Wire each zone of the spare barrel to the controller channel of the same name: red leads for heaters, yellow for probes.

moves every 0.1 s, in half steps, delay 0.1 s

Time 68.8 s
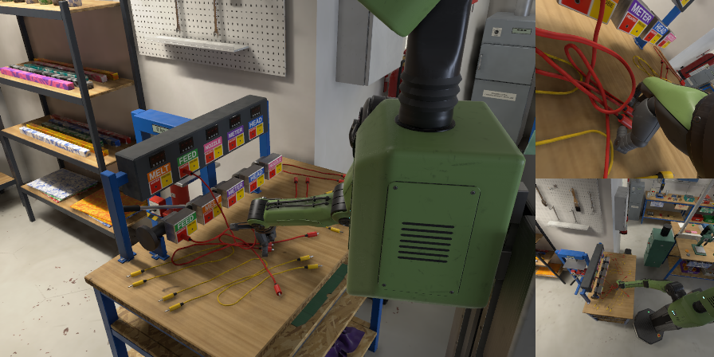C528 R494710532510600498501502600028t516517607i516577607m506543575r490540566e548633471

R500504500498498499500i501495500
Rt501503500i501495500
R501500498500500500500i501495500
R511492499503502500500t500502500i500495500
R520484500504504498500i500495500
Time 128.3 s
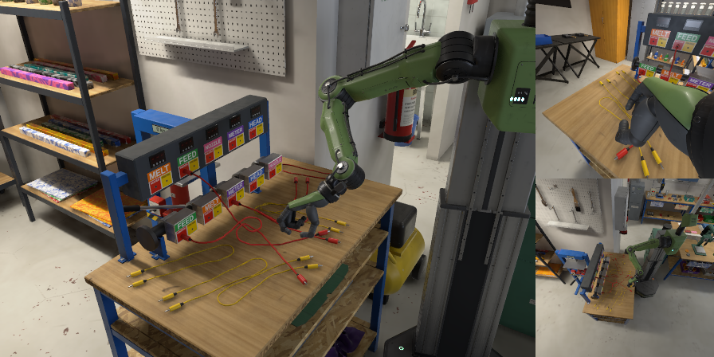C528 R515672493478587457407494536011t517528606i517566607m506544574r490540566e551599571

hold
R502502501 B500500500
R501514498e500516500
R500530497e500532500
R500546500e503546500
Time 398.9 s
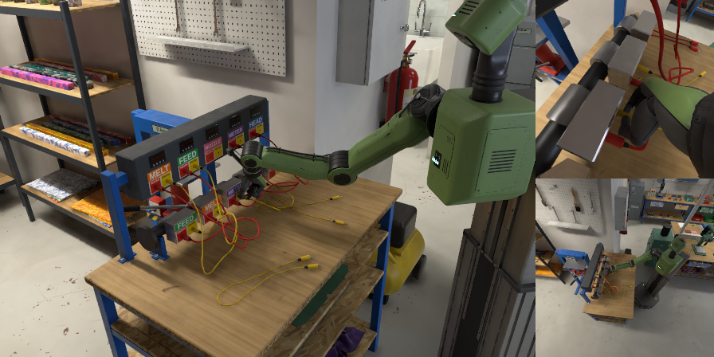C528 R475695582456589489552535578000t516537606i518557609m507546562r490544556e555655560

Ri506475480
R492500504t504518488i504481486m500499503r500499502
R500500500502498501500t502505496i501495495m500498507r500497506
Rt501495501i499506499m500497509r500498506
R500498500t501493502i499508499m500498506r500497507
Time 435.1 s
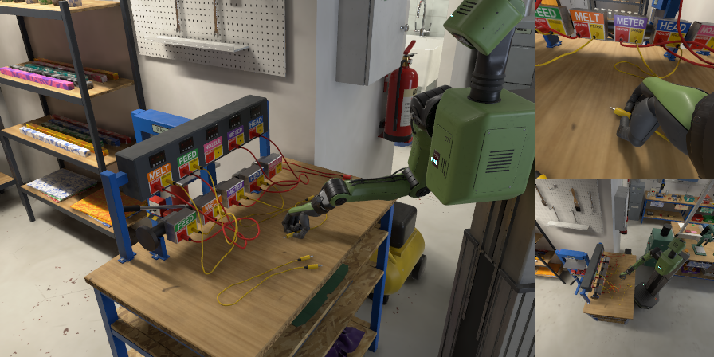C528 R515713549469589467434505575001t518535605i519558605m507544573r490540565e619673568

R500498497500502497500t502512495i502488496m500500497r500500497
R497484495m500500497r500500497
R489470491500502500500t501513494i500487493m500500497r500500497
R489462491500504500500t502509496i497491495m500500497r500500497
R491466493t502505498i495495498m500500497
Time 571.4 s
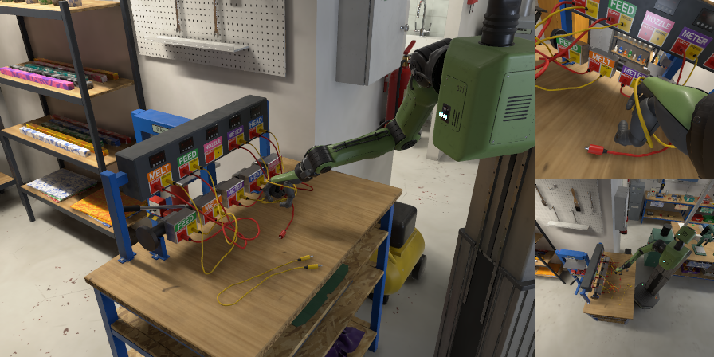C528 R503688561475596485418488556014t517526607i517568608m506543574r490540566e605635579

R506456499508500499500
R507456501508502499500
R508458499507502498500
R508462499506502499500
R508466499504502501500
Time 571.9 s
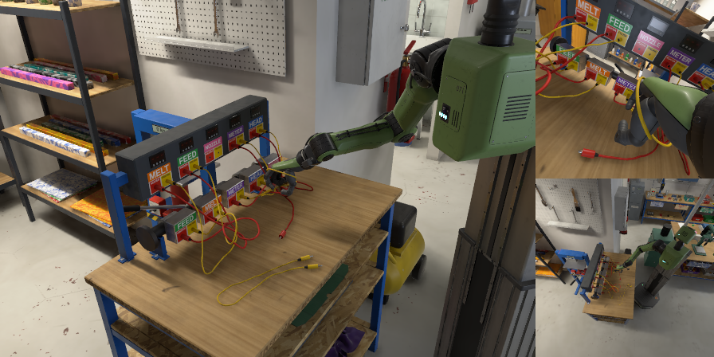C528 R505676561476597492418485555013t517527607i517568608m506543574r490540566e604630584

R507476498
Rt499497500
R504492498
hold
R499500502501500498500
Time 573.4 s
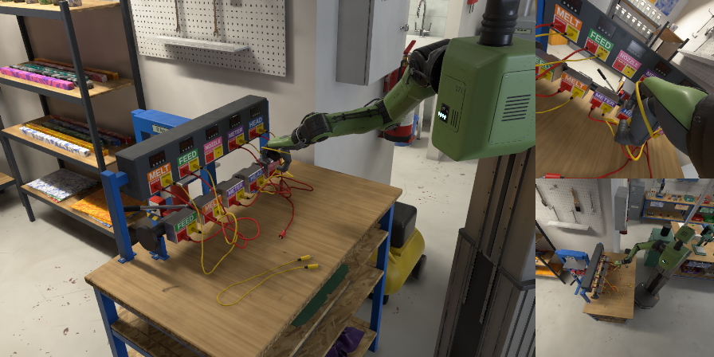C528 R502657572477597512423474558013t518527606i517568608m506543574r490540566e595622592

R498442522514508501500
R503448512512506501500t496497501
R510462497t494497500
Rt492497499
R517480478t491498499
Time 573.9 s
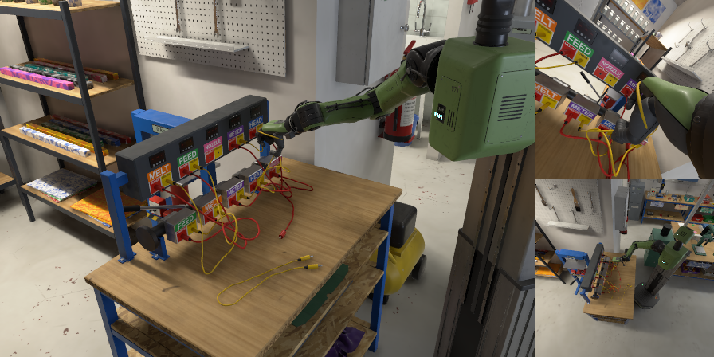C528 R498648581477594524427467560013t522527607i517568608m506543574r490540566e591615596

Rt490498498
Rt489498498
Rt488498498
Rt488499498
R517488465t487499498i499500500
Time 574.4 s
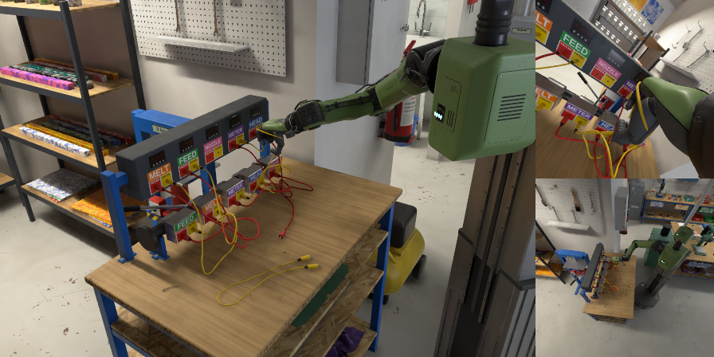C528 R498647583477594525428466560014t521526607i517568608m506543574r490540566e591613598

R515500461495496496500
R512516456491494495500t487498498
R510530452488494496500t488497498
R509540453487494495500t490496499
R504542460488494496500t494495499
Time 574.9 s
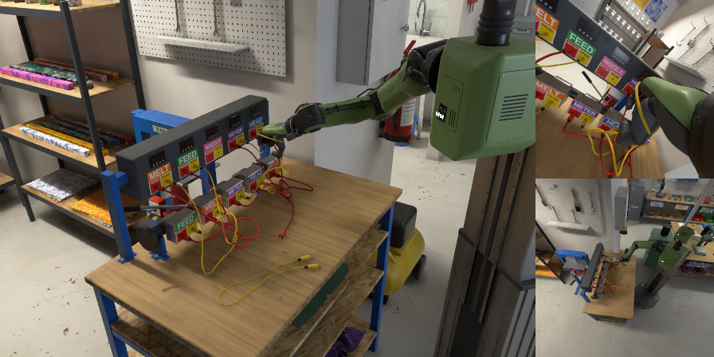C528 R498650581477595522427468560013t515527606i517568608m506543574r490540566e592617595

R498538470491496495500t497495500
R496526482t501495501
R497514490497498498500
Rt503497501
Rt505498501
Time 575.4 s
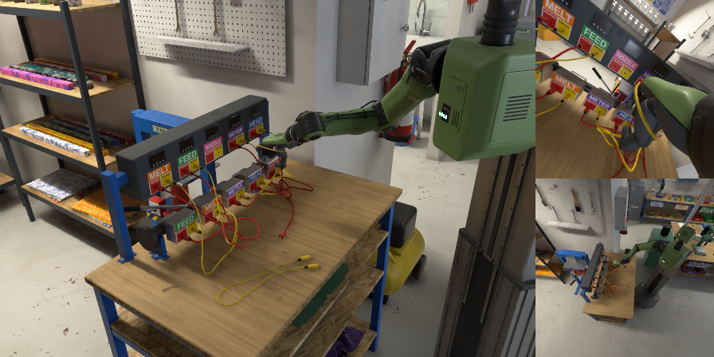C528 R498658575479597514424475560020t509520605i517568608m506543574r490540566e593624589

Rt506498501
R501500498t505499500
Rt504499500i500499500
hold
Rt504512503i503493503
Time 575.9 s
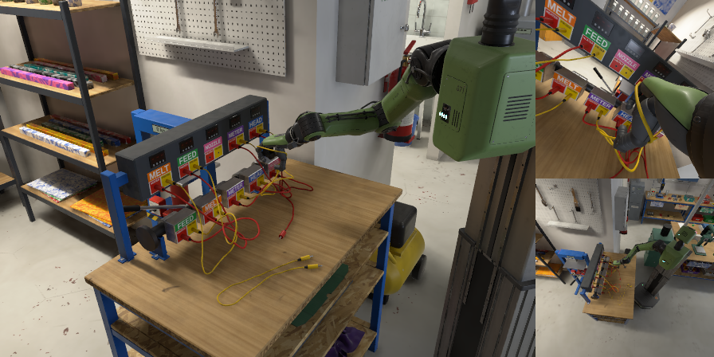C528 R498658574479597514424475559022t516518606i517568608m506543574r490540566e593625589

Rt506524500i504489494
Rt504526498i503489494
Rt502527493i501489493
Rt501526490i500491493
Rt502525487i500491492
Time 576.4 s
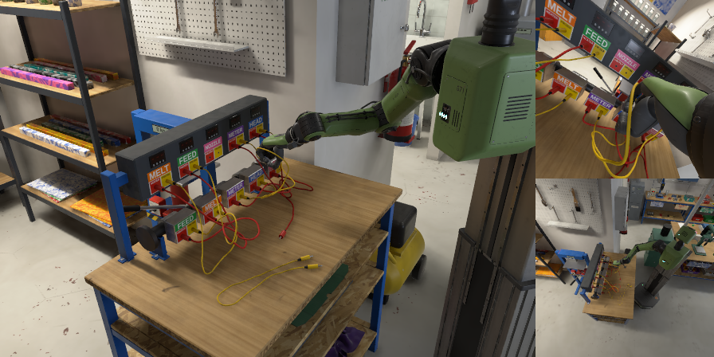C528 R498658574479597514424475559000t522544606i521556603m506543574r490540566e593625589

Rt502524488i501490493
Rt503521491i502490493
Rt502520492i498490493
Rt502520490i497490493
Rt504521488i499489494
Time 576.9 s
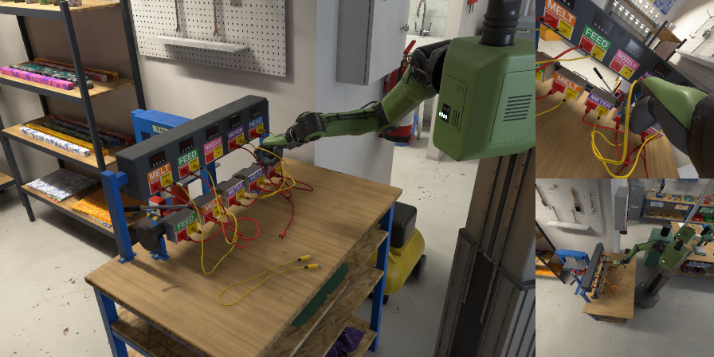C528 R498658574479597514424475559000t521556608i523565608m506543574r490540566e593625589

Rt504521487i500489494
Ri500489494
Ri499489495
Ri499489495
hold
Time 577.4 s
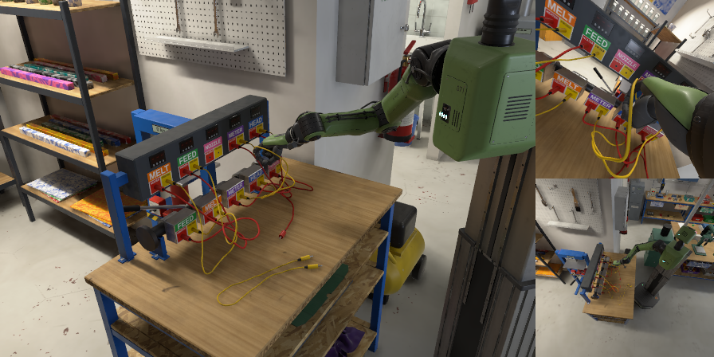C528 R498658574479597514424475559000t522563609i524571609m506543574r490540566e593625589

Rt497487510i499493503
Rt495474513i498493503
Rt495474512
Rt497476507i499493502
Rt497478504i499493502
Rt497481502i499493502
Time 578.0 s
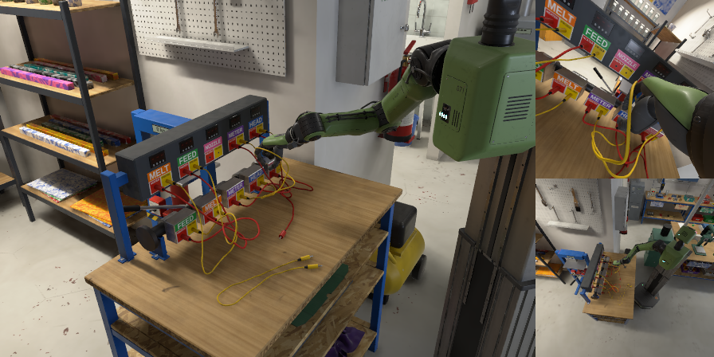C528 R498658574479597514424475559000t518539622i522565612m506543574r490540566e593625589

Ri499493501
Ri499493501
Ri499493501
Ri500493500
Ri500493500
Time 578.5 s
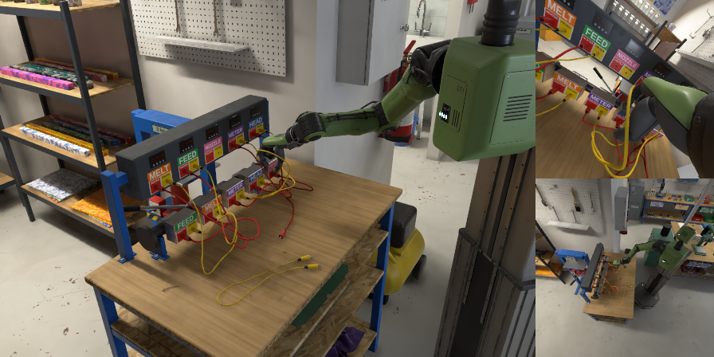C528 R498658574479597514424475559015t515518625i521552615m506543574r490540566e593625589

Ri500493500
Ri499493499
Ri499495500
Ri500499502
hold
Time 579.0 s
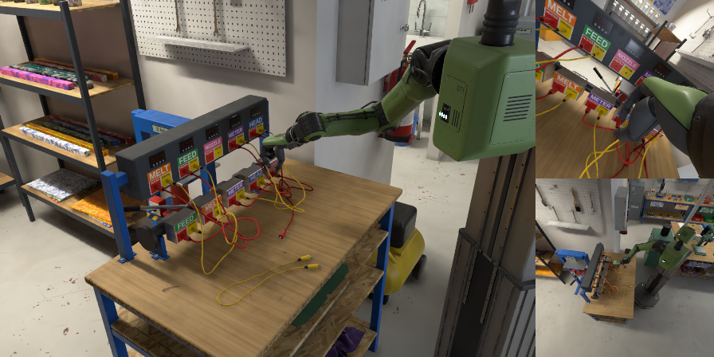C528 R498658574479597514424475559010t514518625i520542615m506543574r490540566e593625589

R500500500i500495495
Ri499493494
Ri499493494
Ri499495494
hold
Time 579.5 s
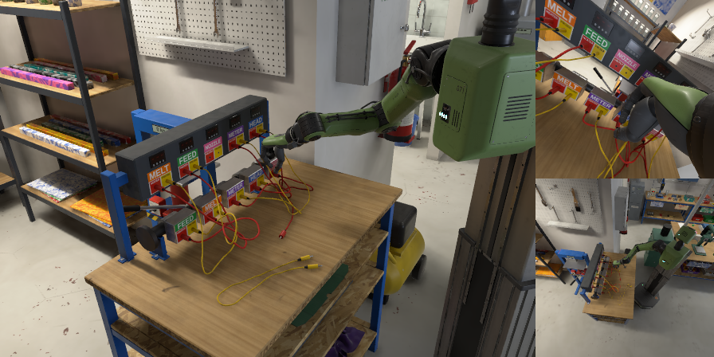C528 R498658574479597514424475559007t514518625i520536611m506543574r490540566e593625589

Ri500498496
Ri500498496
Ri500498496
Ri500498496
Ri500499496
Ri500499496
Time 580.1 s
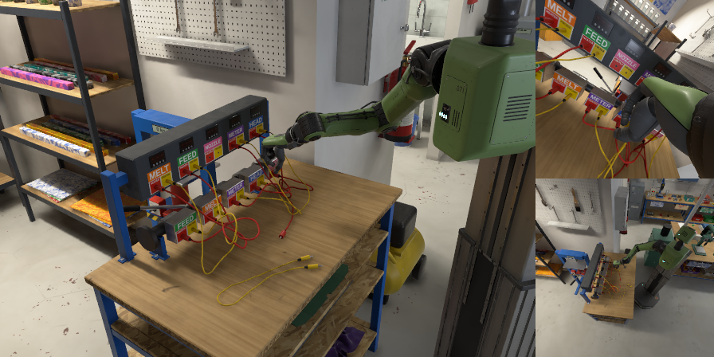C528 R498658574479597514424475559004t515517625i519531601m506543574r490540566e593625589

Ri500499496
Ri500499496
Ri500500496 B500500501
Ri500500496 B500500511
Ri500500496 B500500528
Ri500500496 B500500546
R497500495i500500496 B500500557
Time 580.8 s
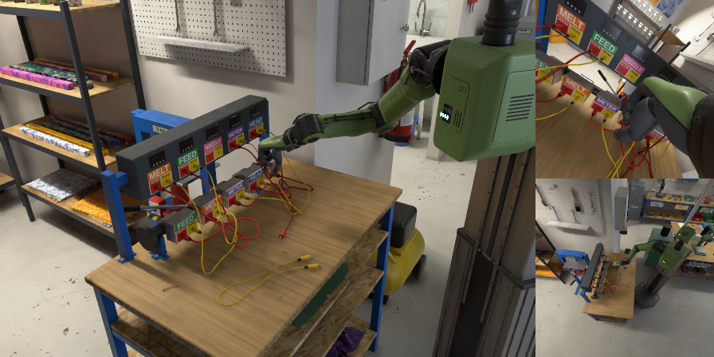C528 R495658567479597513421475556004t515517625i519530592m506543574r490540566e590625588

Ri500500496 B500500559
Ri500500496 B500500552
R502498501i500501496 B500500537
Ri500501496 B500500517
Ri500501496
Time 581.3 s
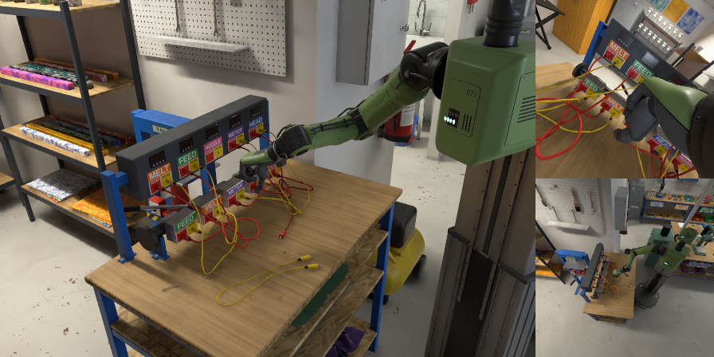C528 R483658542477597509412475541004t515517625i519530586m506543574r490540566e572625577

R502500504i500501496
Ri500501496
Ri500501496
Ri500501496
Ri500501496
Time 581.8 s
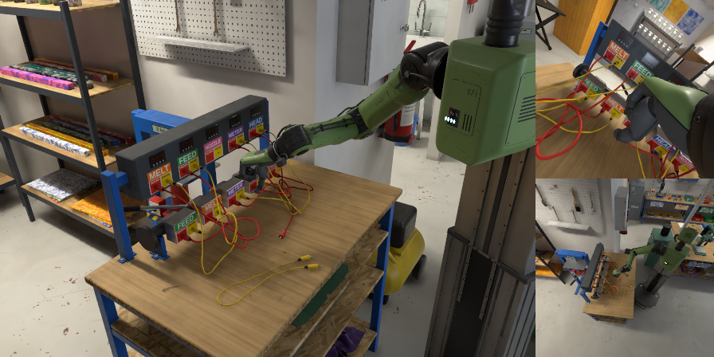C528 R483658542477597509412475541005t515517625i519532579m506543574r490540566e571624578

Ri500502496
Ri500502496
Ri500502497
Ri501502497
R504512501500498500500t501495497i502514522
R516536505497492500500t502498490i498533536
R527562511494488498500t501500483i497531531
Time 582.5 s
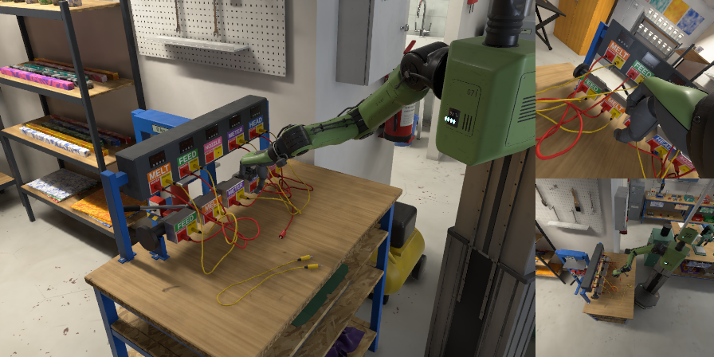C528 R483659542477597509412475540008t515517624i520537577m506543574r490540566e572624578

R537580514490484497500
R542586515485484496500t500504491
R543588516481484495500t501507497
R546586516478488496500t501506499
R549582515474490495500t501505500
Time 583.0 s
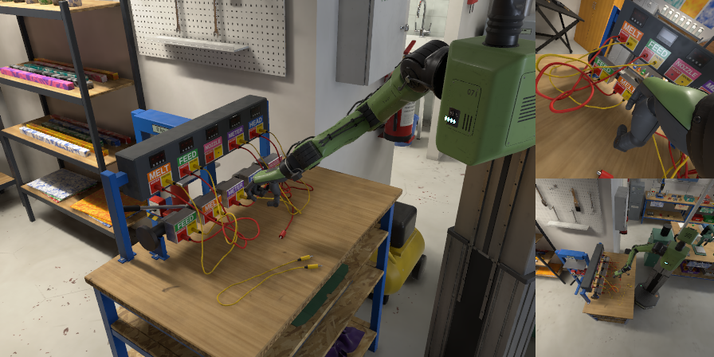C528 R491676545479598498407480531021t516519607i517567608m506543574r490540566e583620585

R550578517471492495500t500501500i500499500
R550574517470496497500t500505498i501494498m500500498r500500498
R548566517471500498500t500500499i500499499m499500500r500501500
R538552517476502499500t500501500i500502500m500500501r500500501
R526534515483502499500m500500501
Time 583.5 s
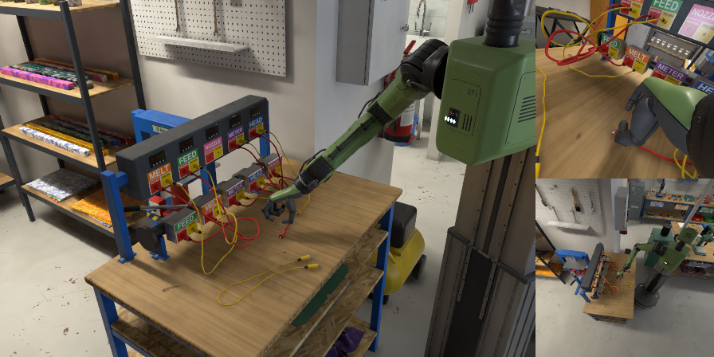C528 R504697548483595472405491528012t517526606i518564607m506543573r490540565e593619587

R512516507
R503504502
hold
hold
hold
R501510498498506499500
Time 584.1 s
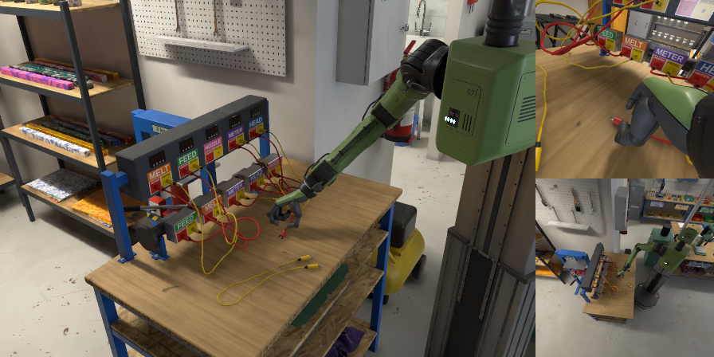C528 R508704550484591463405495530014t517526606i517568607m506543574r490540566e595620587

R500520497496512499500
R500528497494514498500
R500532497495514496500
R500530500497514498500
R498522499497510498500
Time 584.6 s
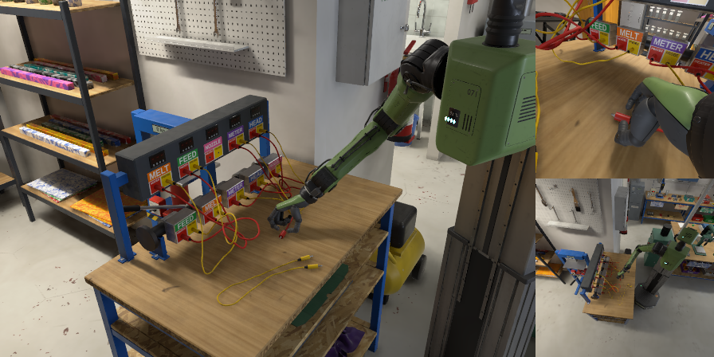C528 R508708550482591462407498538014t517526606i517568607m506543574r490540566e597626582

R500512500
R500504500500502500500
hold
hold
hold
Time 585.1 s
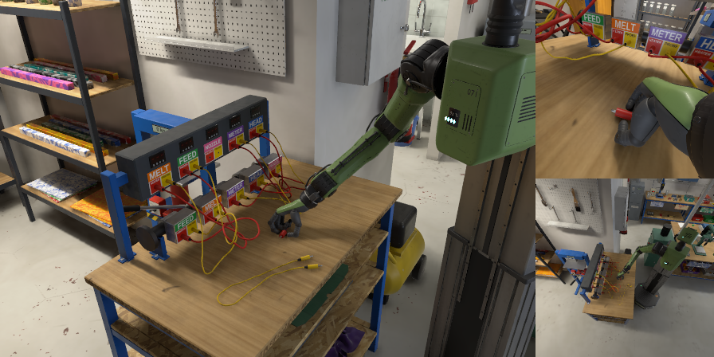C528 R508712550481590461410500543014t517526606i517568607m506543574r490540566e597628580

Rt500505500i500496500
hold
Ri500496500
Ri500496500
Ri500496500
Rt500501500i500495500
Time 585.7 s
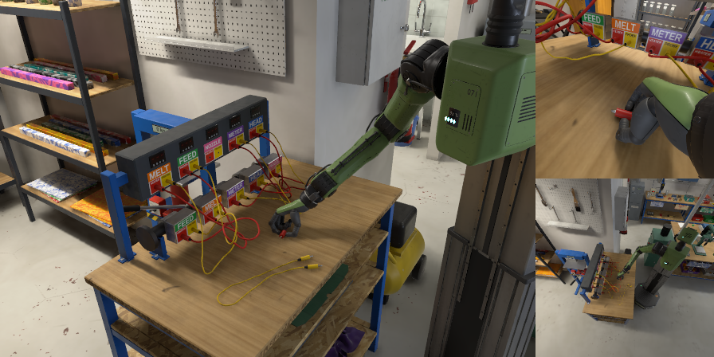C528 R508712550481590461410500543007t517531606i518563607m506543574r490540566e597628580

Rt500503500i500495500
Ri500498500
Rt501505497i501495497m500500499r500500499
Rt502511494i502490493m500500497r500500497
Rt502515491i503485490
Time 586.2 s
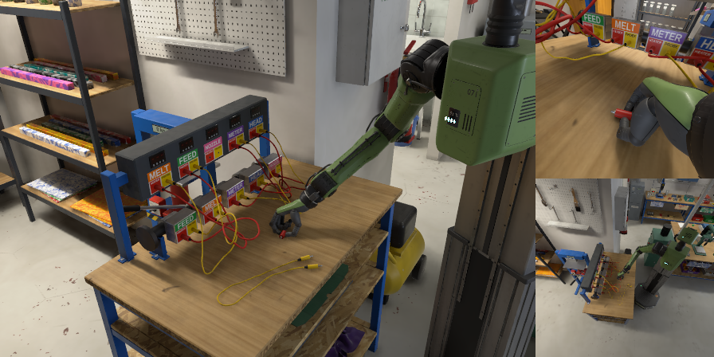C528 R508712550481590461410500543003t517533606i518560608m506543574r490540566e597628580

Ri503486492m500500497r500500497
Rt502515493i503485492m500500497r500500497
Rm500500497r500500497
Rm500500497r500500497
Rm500500497r500500497
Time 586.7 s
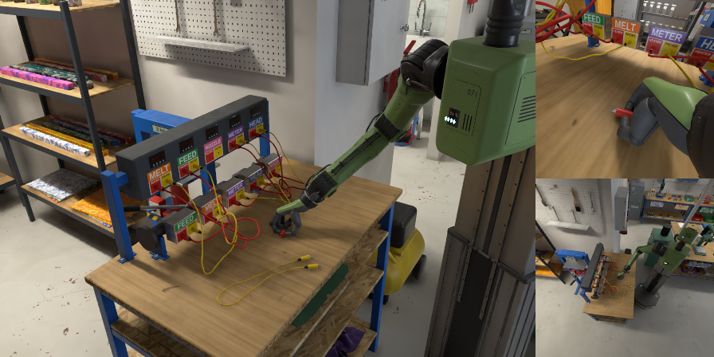C528 R508712550481590461410500543001t518534605i518559607m506543569r490540561e597628580

hold
R510492497500496500500m500500497r500501498
R526476490500488500500
R544466483497482500500
R557466479494480498500m500501498r500501499
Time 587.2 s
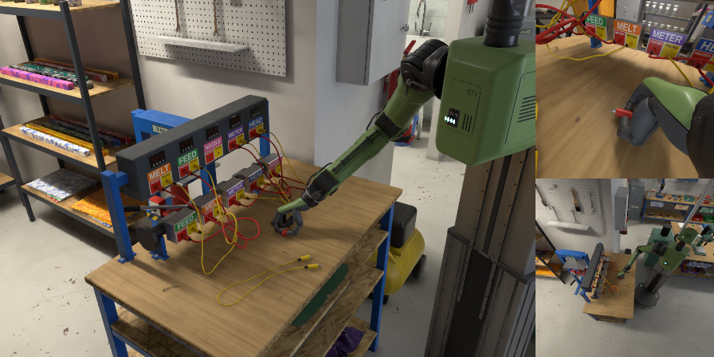C528 R511710549483590460408500540001t518534606i518559607m506543565r490541558e598626582

R563466478495480493500
R560458481497480490500
R551448484500482487500m500501499r500501499
R538440481504488485500
R520438475508498486500
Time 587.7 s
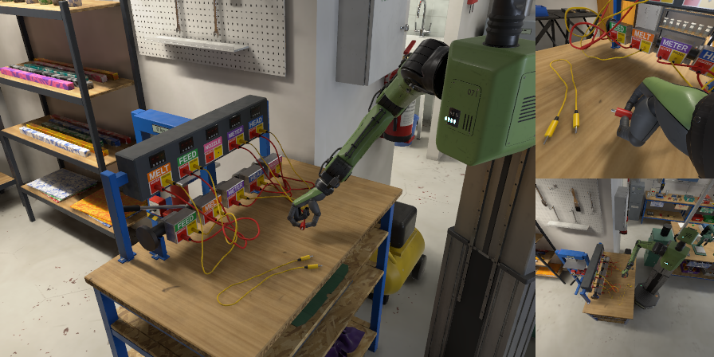C528 R524701544494590456403506524002t518534606i518559607m506544563r490542557e599610594

R502438471510512490500
R490444480514522495500
R484450500520528500500
R484458518523528503500
R483466525523526503500
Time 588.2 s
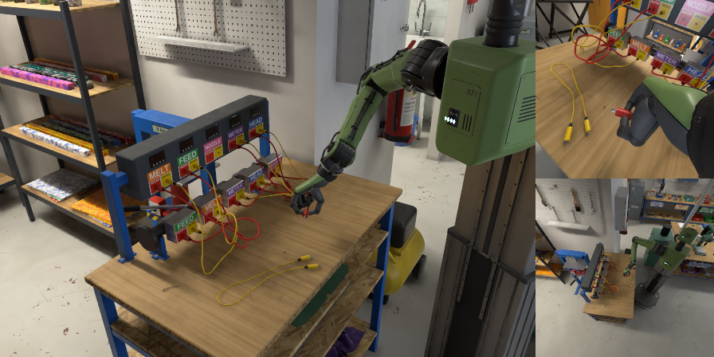C528 R526684540497594467407510536002t518534606i518559607m506545562r490543556e588598599

R488476521518520504500
hold
R499498502
hold
hold
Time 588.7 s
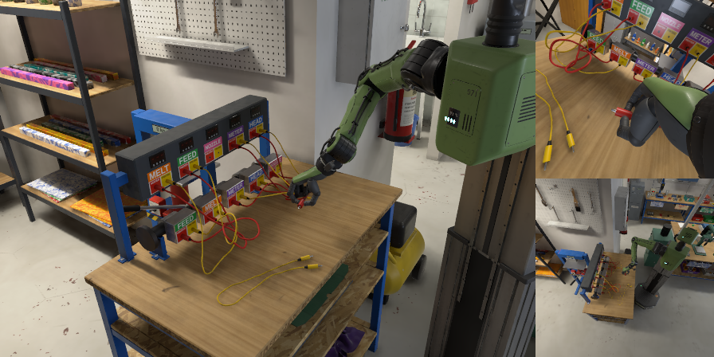C528 R524679544492597479413503549002t518534606i518559607m506545562r490543556e586599598

R473486509502512507500t502519489i504481488
R445472518507524513500t502520488i504480487
R424460522508532519500t503521488i505479487
R418452524507536521500
R415448528503538522500
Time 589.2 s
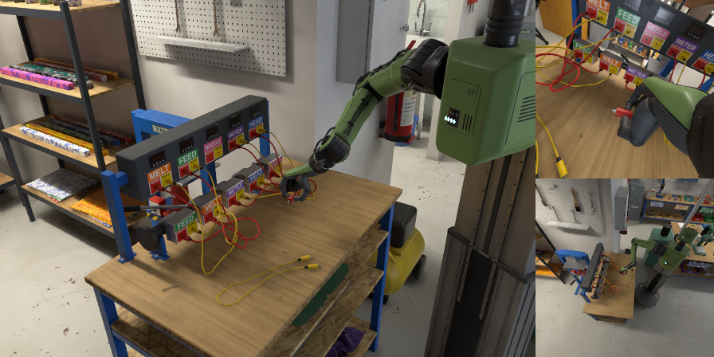C528 R514675548481597484421494561002t517535605i519558607m506545562r490543556e584603596

R419450533501542521500
R426458536498544519500
R435470538495546516500
R442482538492546514500
R448490538490546510500
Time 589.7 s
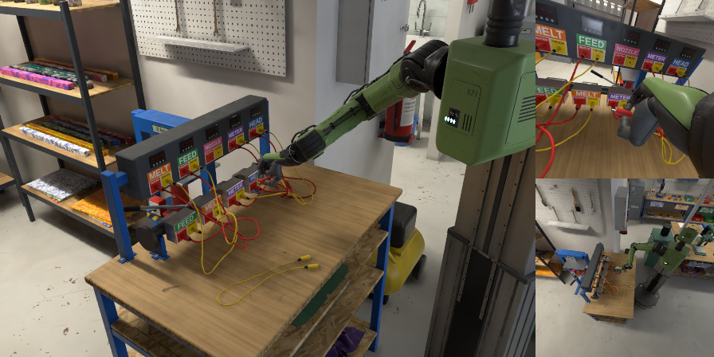C528 R493664556461592495452484586002t517535606i518558608m506545562r490543556e577614588

R452496536489546507500
R453498534489548504500
R456496534489548504500
R457496532489546504500
R460496532489546501500
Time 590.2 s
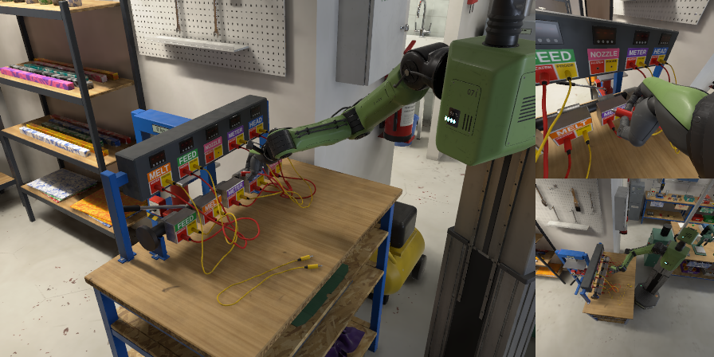C528 R479663566456590504493493599002t517535606i518558608m506545562r490543556e567624575

R463494532488546499500
R464492530487546497500
R466490527487546497500
R469488524485546496500
R469488524484544495500
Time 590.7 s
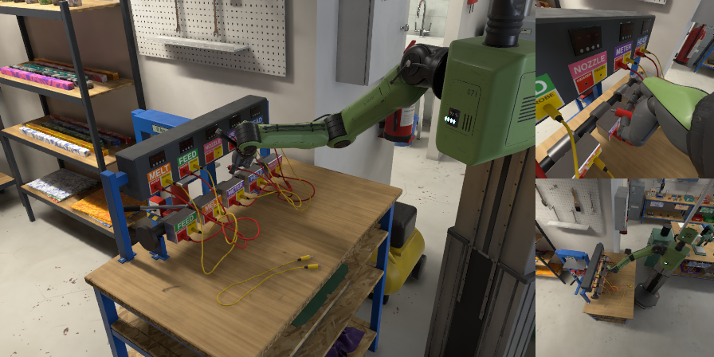C528 R469662574460591511535504594002t517535606i518558608m506545562r490543556e551624562

R466488527484540498500
R464488530486530499500
R461492530486518502500
R465496529489506504500
R479498517
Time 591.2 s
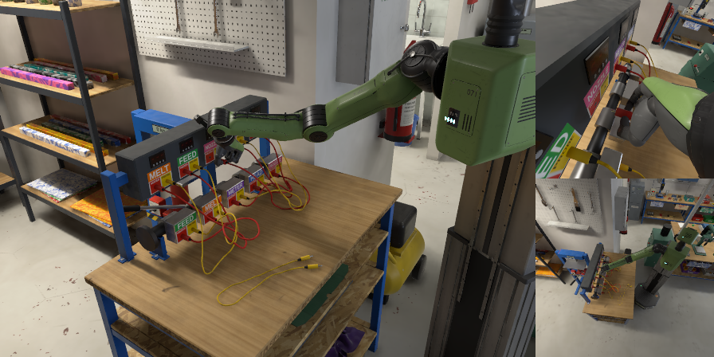C528 R459659580465593509562516577002t517535606i518558608m506545562r490543556e534613552

hold
R500500500i505479485
hold
R499500502500500500500
R493500505497502500500
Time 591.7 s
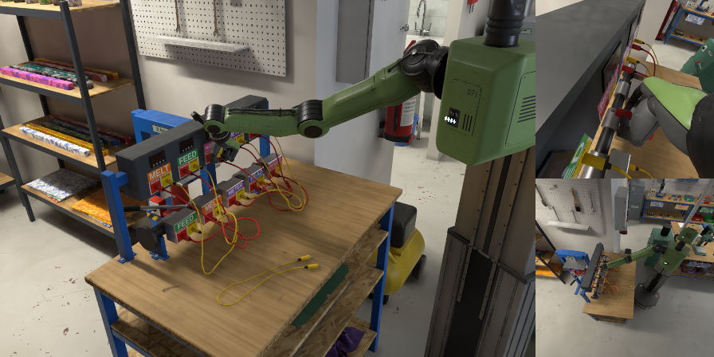C528 R457659583464593507561518577002t517535606i518558608m506545562r490543556e532611552

R489498507494504501500t503520488i505480486
R489498507494502501500
R491498505496500502500
R491500505
R493500505498500503500
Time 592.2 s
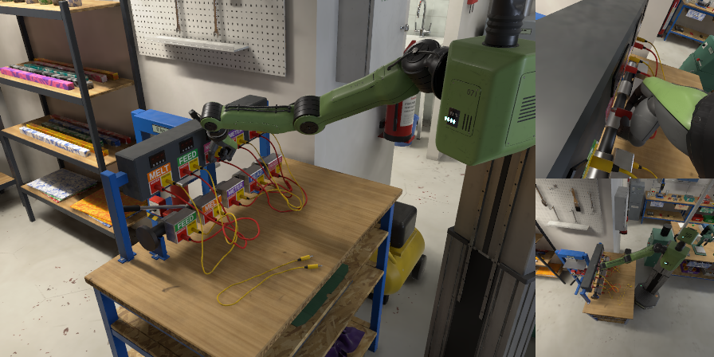C528 R454659584463593504562522575002t517535606i518558608m506545562r490543556e529607551

hold
Rt503519489
hold
hold
R496500502
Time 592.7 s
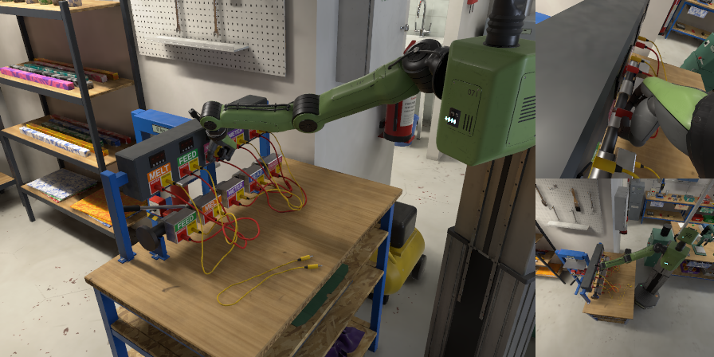C528 R453659585462593503562523575002t517535606i518558608m506545562r490543556e528606550

R493500502497500500500
R492500504
R492500504499500502500
R492500504499500502500
hold
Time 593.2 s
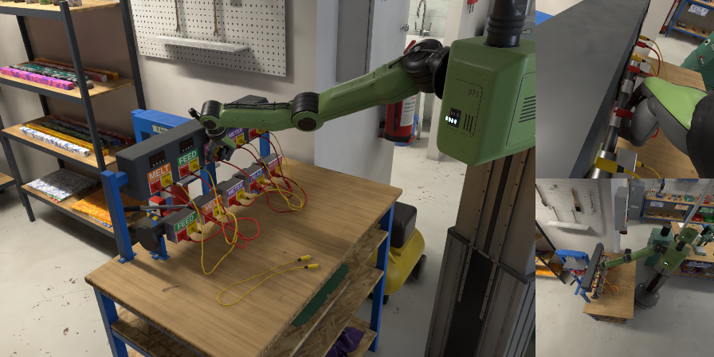C528 R453659585462592502562524574001t517535605i518558608m506545562r490543556e528605550

hold
hold
R489500504499498502500
R485500506496498502500
R484500508495498503500
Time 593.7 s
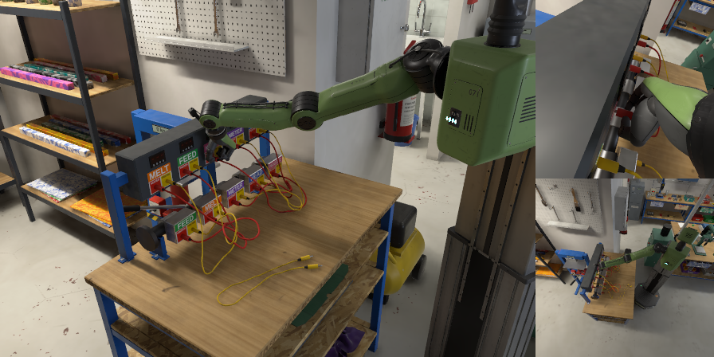C528 R452659585461592501562525574001t516535605i518559608m506545562r490543556e527604550

R481500508495500503500
R481500508495500503500
R480500510496498505500t504519489i504480488
R480500510498498503500
hold
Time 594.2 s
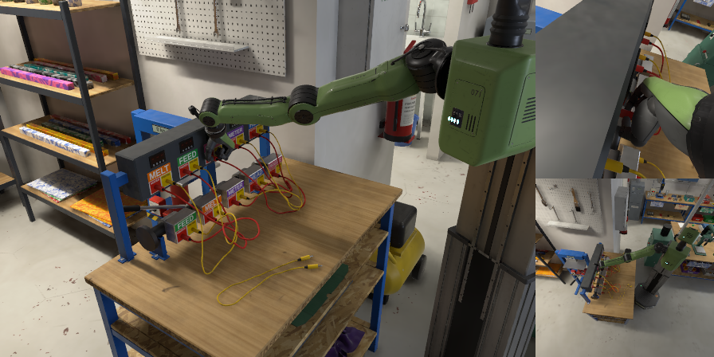C528 R451659586459591498562530573001t514535605i518559607m506545562r490543556e525600549

hold
hold
R492500504503498500500t505514493i503484491
R499500502505498497500t502505498i501494498
R499502502504498495500t500499500i499500500
R499498502502498497500t499498500i499501499
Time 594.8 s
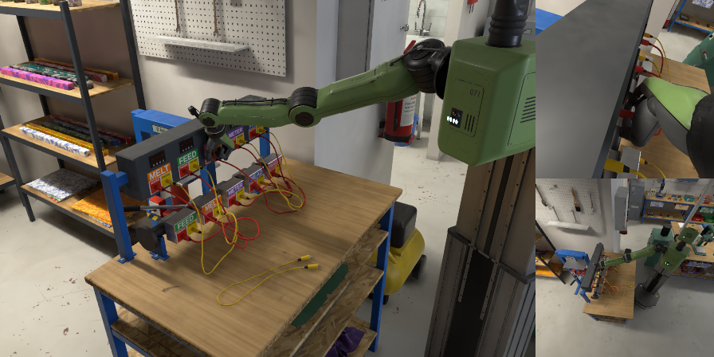C528 R451659586459591500562528573002t514535605i519559608m506545562r490543556e526601549

R508488499504498495500t500497500i500502499
R518476496508500493500t500496500i500503499
R527468491509500492500
R534468486512500491500t502498500i500503500m500499504r500499504
R538474481513494493500t503499501m500498507r500499505
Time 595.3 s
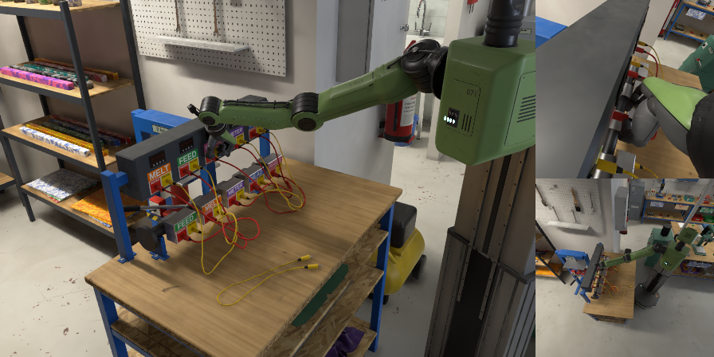C528 R454654585464593504563521575008t513531605i518564608m506545562r490543556e529606552

R541480476518486494500t503499501m500499508r500499505
R540488478519472495500t502499501m500499507r500499505
R539494480522460494500m500500505r500499505
R542502479522454494500
R544508479522454494500
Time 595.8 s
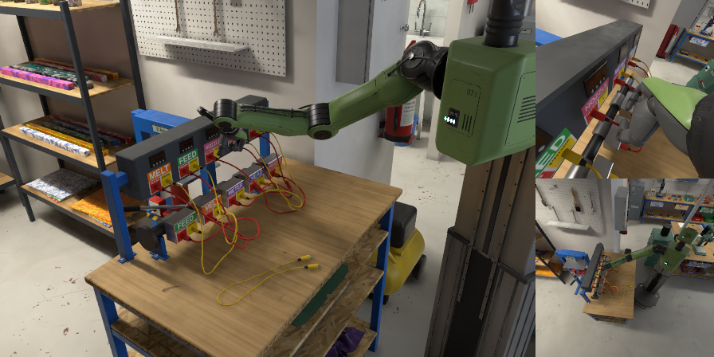C528 R464650580467593513548505588009t517529606i518565608m506543572r490541564e541616560

R546514480522454492500m500500501
R546518483519454489500
R546524483518454486500
R546526483518454486500
R546530483517452485500
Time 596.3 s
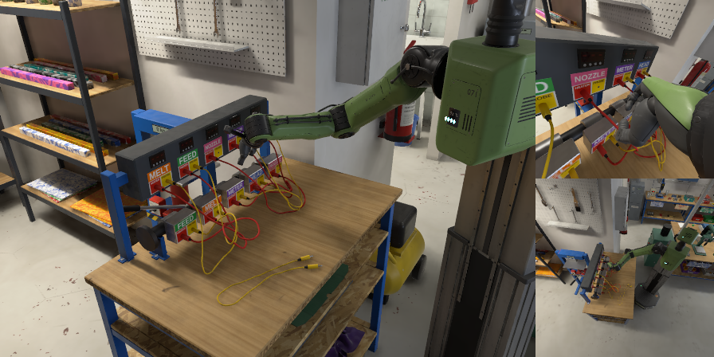C528 R477654576468593517507484598010t517529606i518565608m506543574r490541566e558621573

R545534482515452484500
R543536480512454484500
R543540480511454483500
R542544479509452482500
R542544479506452482500
